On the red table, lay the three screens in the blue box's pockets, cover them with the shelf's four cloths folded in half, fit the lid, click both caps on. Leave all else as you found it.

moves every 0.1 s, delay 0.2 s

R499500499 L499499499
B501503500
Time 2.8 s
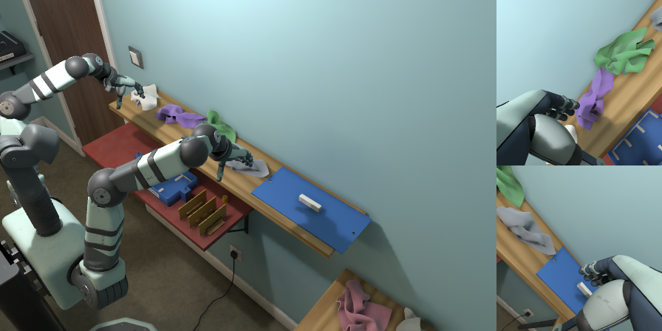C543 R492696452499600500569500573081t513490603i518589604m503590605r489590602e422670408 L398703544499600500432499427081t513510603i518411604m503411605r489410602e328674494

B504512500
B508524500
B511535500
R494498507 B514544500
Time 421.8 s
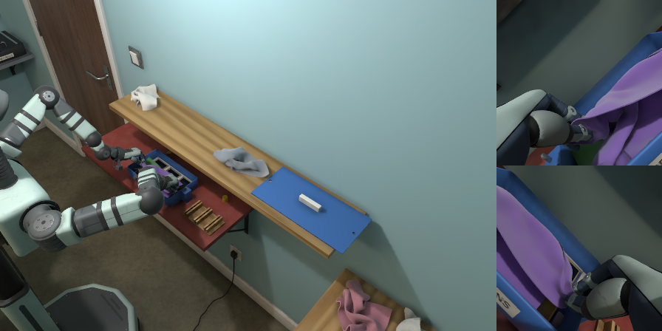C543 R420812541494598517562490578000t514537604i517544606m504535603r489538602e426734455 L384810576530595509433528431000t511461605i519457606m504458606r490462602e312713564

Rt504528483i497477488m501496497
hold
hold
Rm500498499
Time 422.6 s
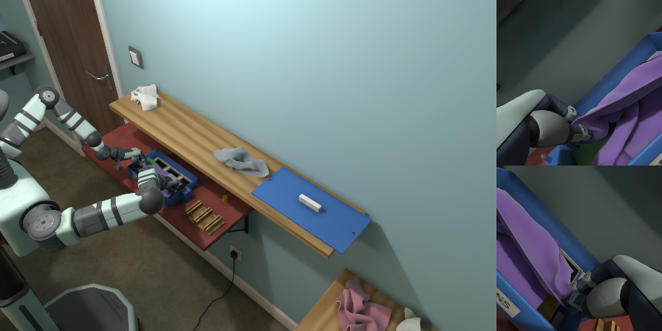C543 R420812541494598517562490578000t513540603i518544606m504531601r489538602e426734455 L384810576530595509433528431000t511461605i519457606m504458606r490462602e312713564

R492498500 L496500497500500503500
R493497500500500499500t503525485i497478489
R495499500500500499500t502518491i497483492m500501501 L498500498500500502500
R497499500t501511496i498487495m500503502 L498500498
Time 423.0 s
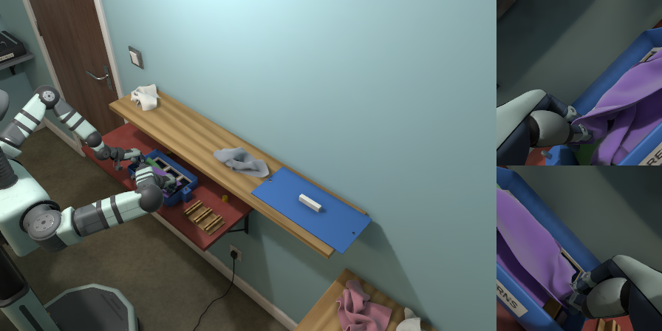C543 R418812541496599516562490578000t513540603i518544606m504531601r489538602e426733457 L383810575527596509432525431000t511461605i519457606m504458606r490462602e313713563

hold
Rt501511495
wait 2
Rt501510496i498487495m500503502r500501500 Lt506467482i496521489r500499500
Rt500500499i499499499m500511504r499507501 Lt504482491i498509496m500501498r499493501
Rt500485501i500511500m499524505r499517502 Lt501508500i499492500m499487500r499483502
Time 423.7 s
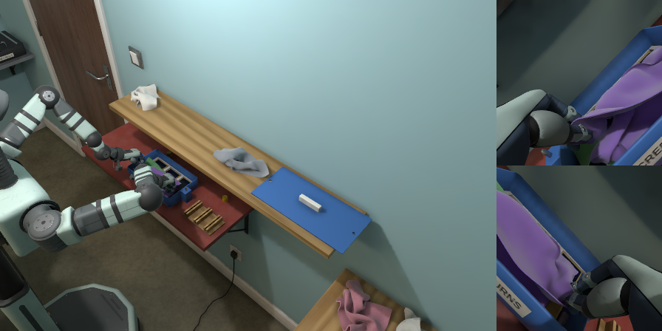C543 R417812541497599516562490578000t513539603i518544606m504532601r489538602e425733458 L382810575525596509432524431000t511461605i519457606m504458606r490462602e313712563

Rt500479501i500516500m499532506r499523500 Lt502519500i500482500m499484500r499479501
Rt499475502i500517498m499527505r501516500 Lt502525500i499482500m500480500r500485499
Ri499514497m500515499r502507498 Lt501521499i498485498m500487499r501493498
Rt500493500i500506499m500505499r501505499 Lt500510499i499494499m500494499r501494499
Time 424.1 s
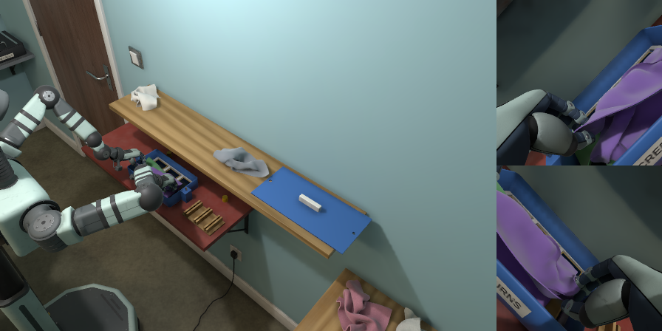C543 R417812541497599516562490578018t513525604i518556606m503556606r488557603e425733458 L382810575525596509432524431013t513471605i519446606m503445606r489444604e313712563

Rt500498500i500501500m500501499r500503499 Lt499503500
Rt500498500
Rr500501500 Li500501500
hold
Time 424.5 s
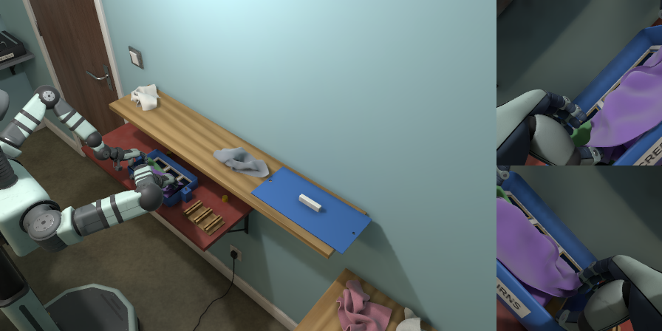C543 R417812541497599516562490578035t513517604i518564605m503564605r489563602e425733458 L382810575525596509432524431036t513485604i518436605m503436605r490437602e313712563

Rt500497500
hold
hold
hold
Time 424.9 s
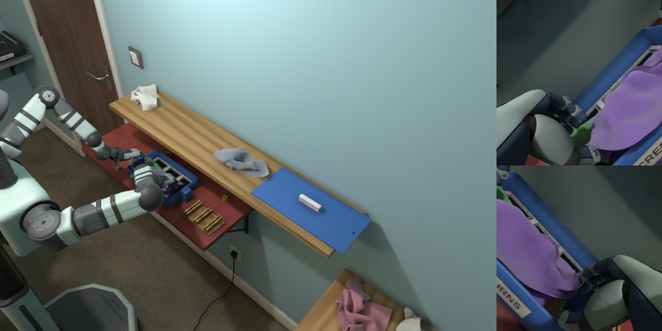C543 R417812541497599516562490578034t513516604i518564605m503563605r489564602e425733458 L382810575525596509432524431036t512485604i518437605m503436605r490436602e313712563

hold
R499499499t500497501
Rt500496501
hold
L499499499500500499500
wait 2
R499499498499500500500 L499499499
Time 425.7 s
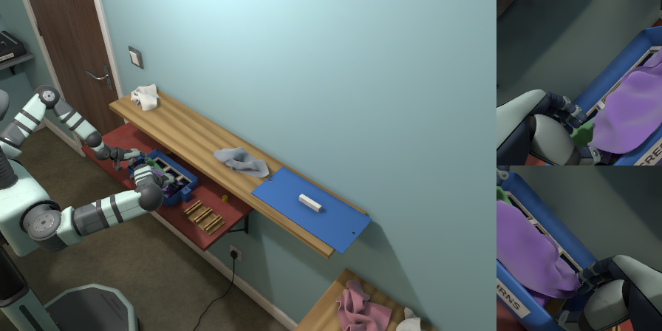C543 R417812542497599516562490578035t513516605i518564605m503563605r489564602e425733458 L382810575526596509432525431036t512485604i518437605m503436605r490436602e313712563

hold
R499499499t499496500
hold
L499499500
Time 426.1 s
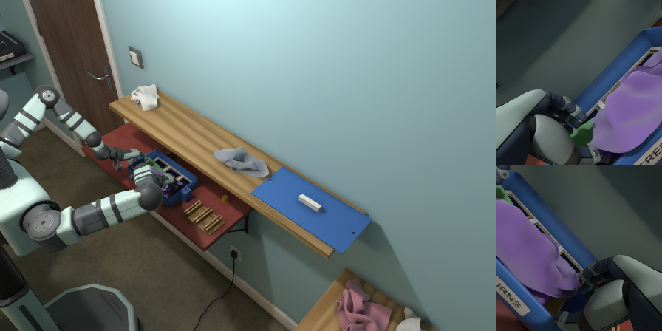C543 R417812541497599515562491578037t513514605i518564605m503563605r489564602e425733458 L382810575526596509432525431036t512485604i518437605m503436605r490436602e313713563

Rt499500500
Rt500501500
hold
Rt500502499
hold
R499499500t500502500
Rt501502500i500501500
Rt518510500i501510500m500506502r500502500
Rt538527492i502532495m500520503r499512501
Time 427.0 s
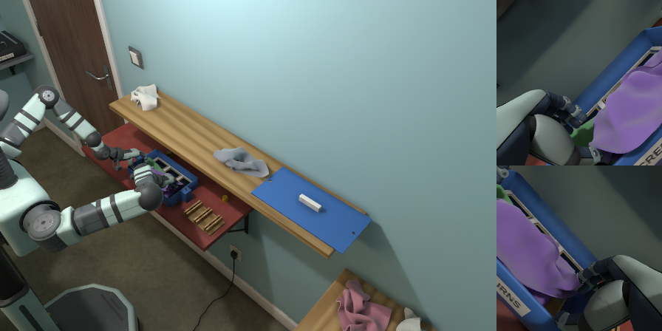C543 R417812541497599515562491578036t512515604i518564605m503563605r489564602e425733458 L382810575526596509432525431036t512485604i518437605m503436605r490436602e313712563

Rt543544478i504548483m500547494r498531498
Rt526554465i504543478m500552485r497546487
Rt502548464i502524483m500538483r497539484
Rt489531477i501510491r498527483
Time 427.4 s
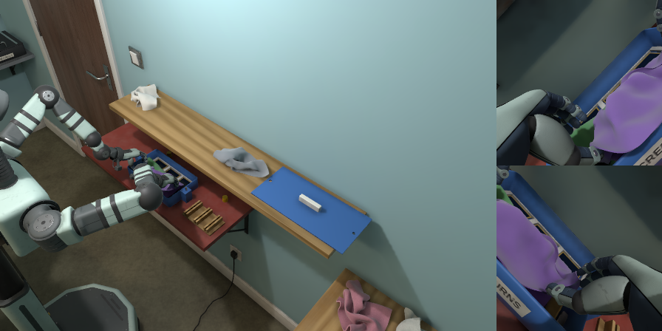C543 R417812541497599515562490578040t549537598i520594601m503585608r489577603e425733458 L382810575526596509432525431036t512485604i518437605m503436605r490436602e313712563

Rt493513489i500502499m501508493r499508494
Rt499498502i496488511m500494504r500498501
Rt496486510i492461523m500455515r501473514
Rt486474512i493436521m500421496r504434505
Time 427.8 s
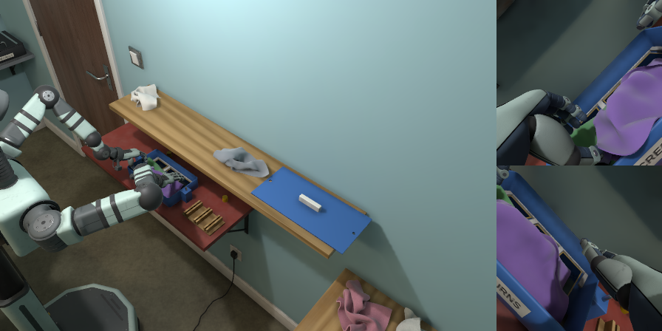C543 R417812541497599515562490578025t552584563i522619583m503624591r485618586e425733458 L382810575526596509432525431036t512485604i518437605m503436605r490436602e313712563

Rt475466505i497439509m502426468r506424473
Rt473467495i499463500m503458461r505447457
Rt481478494
Rt489487495i500493498
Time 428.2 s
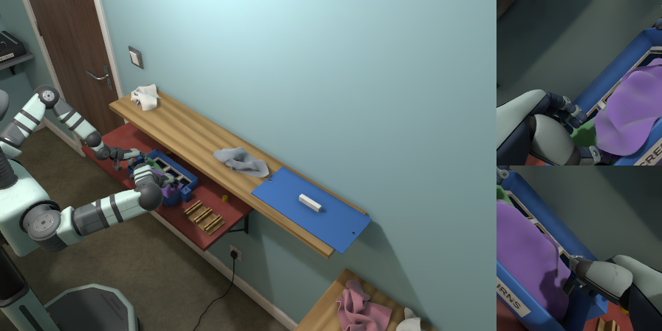C543 R417812541497599515562490578000t538562575i514559608m503549590r489553592e425733458 L382810575526596509432525431036t512485604i518437605m503436605r490436602e313712563

Rt494495498m500499495r500499495
Rm500500496
Rt499499499 L499499500
R500498499 L498499501499500501500
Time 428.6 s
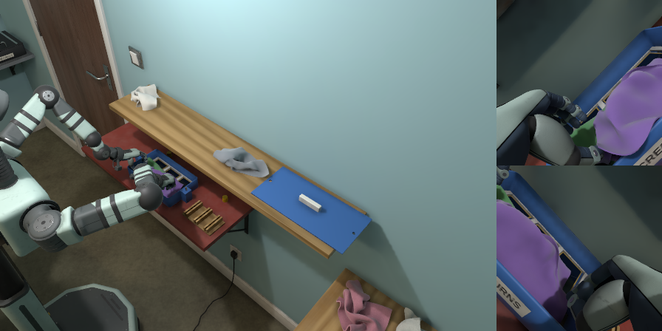C543 R417812541497599515562490578000t519538569i514542605m505537565r492534557e425733458 L382810575526596509432525431036t512485604i518437605m503436605r490436602e313712563

R500496499t499500499 L495498503499499502500
R500494499t499500499 L494498505498499502500
R500493499 L493498506497500502500
R501492500 L492497508497500503500
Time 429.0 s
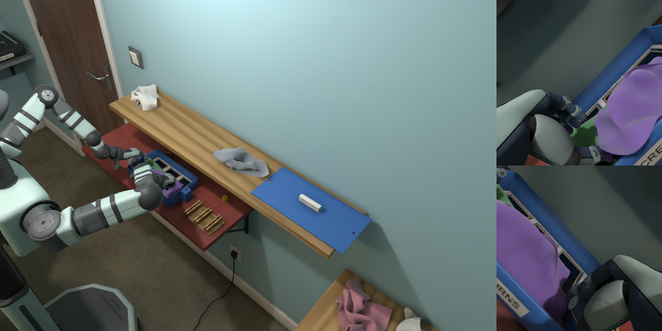C543 R417811541497599515562490578000t518537568i514540605m505537563r492533556e425732458 L381810576524597508432523430036t512485604i518437605m503436605r490436602e312712563

R501491500501500500500 L492495508497500503500
R501489499e501499497 L493492506498500503500
R500486499e500496498 L493487505498500503500
R501483499e499492499 L493483503
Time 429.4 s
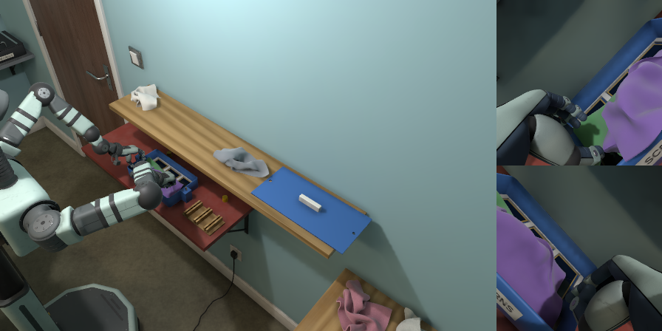C543 R418808541497599515562490578000t517537568i514540605m505537563r492533556e425730457 L378809579520598503431517429036t512485604i518437605m503436605r490436602e308710564

R501481499e499491498 L493479503499500501500
R501482498e499492498 L493479502498500502500
R501483499e499493498 L494481502
R501486499 L496484502499500501500
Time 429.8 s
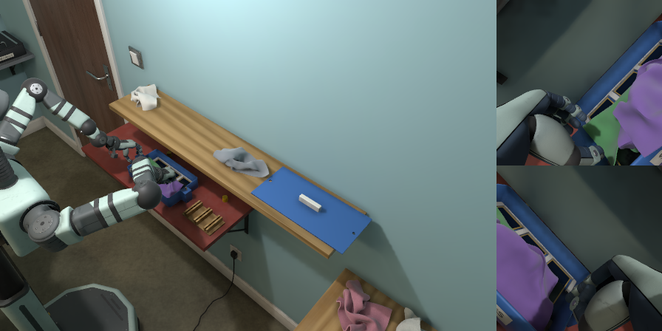C543 R419801541497599515562490578000t517537568i514540605m505537563r492533556e425727455 L376802581518598501431513429036t512485604i518437605m503436605r490436602e303705563

R500490499 L497490501
L498495500
R499498500
hold
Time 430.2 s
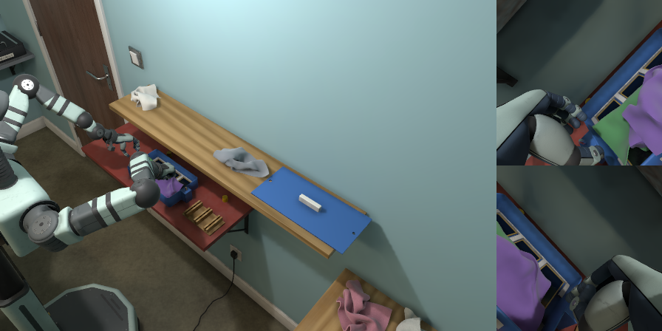C543 R419795541497599516562490578000t517537568i514540605m505537563r492533556e425724454 L374796581516599499431510429036t512485604i518437605m503436605r490436602e299701562

hold
L499498499
R497500501 L497498500
R494500504499499500500 L494498501500501500500
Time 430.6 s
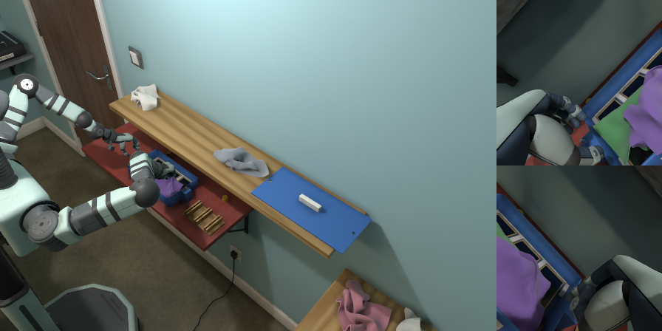C543 R419795541497599515562490578000t517537568i514540605m505537563r492533556e425724454 L373795582516599499431510428036t512485604i518437605m503436605r490436602e299700562

R490501507498498501500 L490498503
R485501512498496503500 L484498505500501500500
R480502516497495503500 L479497507500502500500
R477502519496495503500 L477496508500502500500
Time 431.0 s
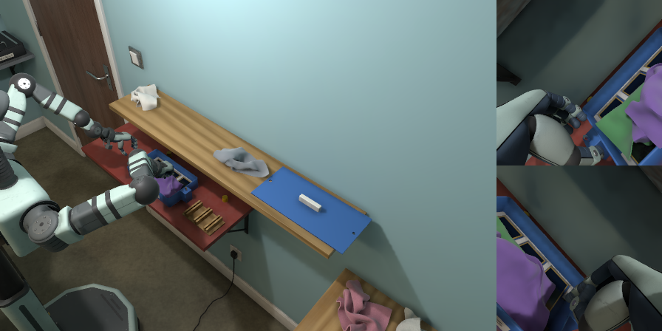C543 R416796544495599514560492579000t517537568i514540605m505537563r492533556e424724457 L371795583516599499430510429036t512485604i518437605m503436605r490436602e296700562

R476502520496495504500 L475496509500502500500
R476503520496495504500 L475495509500502500500
R476505519496495504500e487507524 L476494509500502500500
R476507519497496503500e486509524 L476493510500502501500
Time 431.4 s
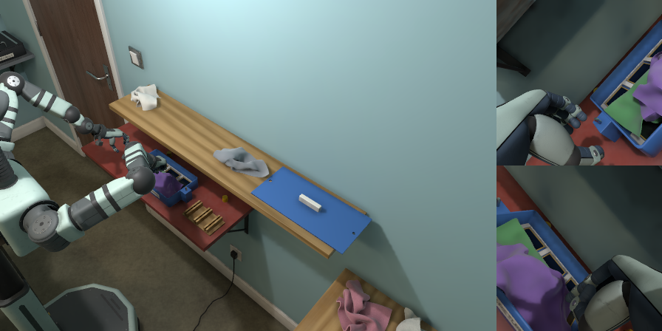C543 R406797552489599507554500584000t517537568i514540605m505537563r492533556e419723466 L360793586516599498428510431036t512485604i518437605m503436605r490436602e285699564

R477509518497497503500e484509525 L476492510500502501500
R477510518497497502500e482509525 L476491511501502500500e470505500
R477511517497497502500 L477491512501502500500
R478511516497498502500 L479492511500502500500
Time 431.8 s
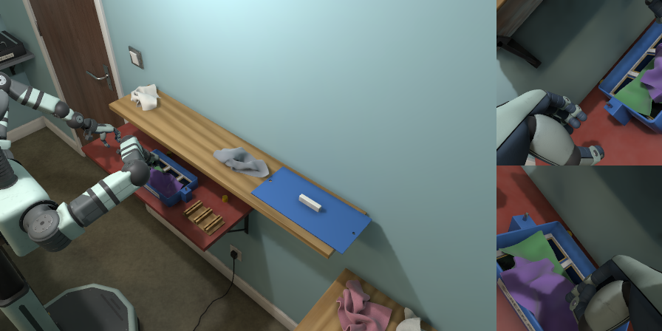C543 R396801561483599500549508587000t517537568i514540605m505537563r492533556e413726477 L350790591515599498426510434036t512485604i518437605m503436605r490436602e272700564

R481511515497499502500 L481492509500502500500
R486509511498499501500 L485493507
R490505507499499501500 L490494505
R494503503 L495496502
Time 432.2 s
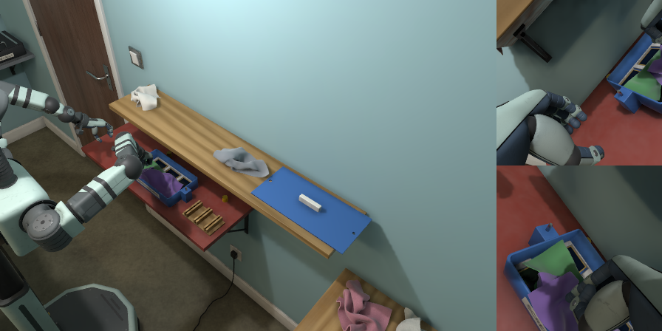C543 R386806568481598495546514588000t517537568i514540605m505537563r492533556e404730486 L341787596516599497424510436036t512485604i518437605m503436605r490436602e260702563

L498498500
R500500499 L499499499
L499499498500501500500
hold
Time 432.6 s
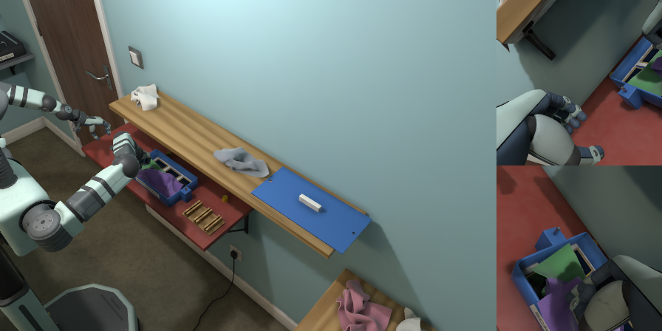C543 R384807570480598494545515588000t517537568i514540605m505537563r492533556e401731489 L339786597515599497424510436036t512485604i518437605m503436605r490436602e257702562

L500499499
hold
hold
R501499498 L501499498
hold
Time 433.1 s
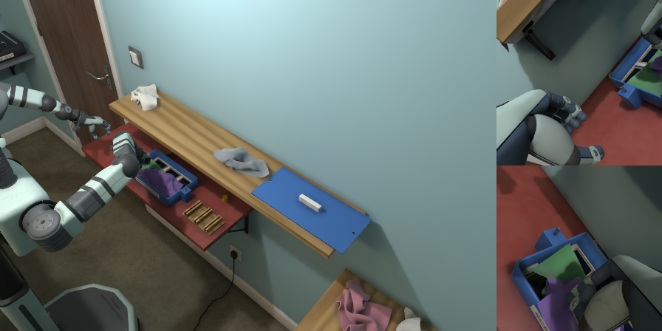C543 R384807570480598494545515588000t517537568i514540605m505537563r492533556e401731489 L339786597515599497423510437036t512485604i518437605m503436605r490436602e257702562

R501499498
L500499498
R500499498
hold
R500500498
R500502499
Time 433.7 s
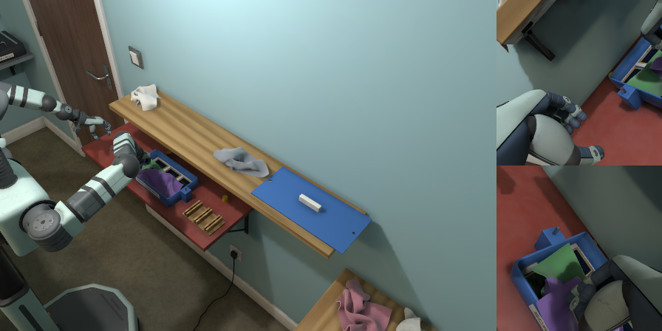C543 R384807570480598494545515588000t517537568i514540605m505537563r492533556e401731489 L339786597515599497423510437036t512485604i518437605m503436605r490436602e257702562

R500503499
R500504499
R500505499
R500505499
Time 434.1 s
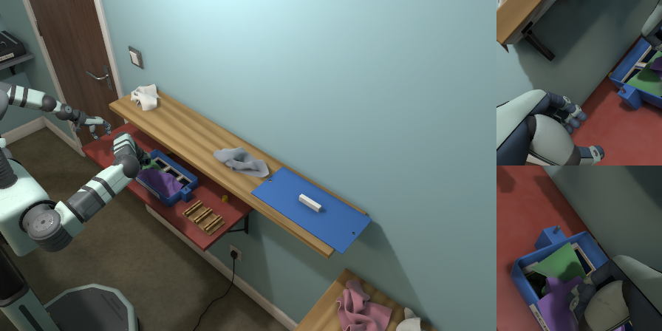C543 R384808570480598494546515588000t517537568i514540605m505537563r492533556e401732489 L339786597515599497423510437036t512485604i518437605m503436605r490436602e257702562

R500504499
R500505498
R500505498
R500505499499499500500
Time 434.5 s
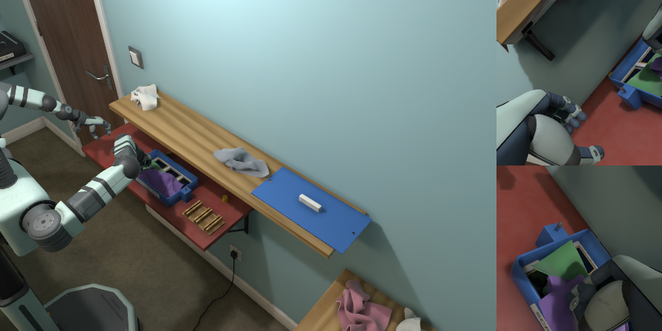C543 R384811570480598494545514588000t517537568i514540605m505537563r492533556e401733490 L339786597515599497423510437036t512485604i518437605m503436605r490436602e257702562

R500505499
R500505499500500500500
R501504499
R501504499
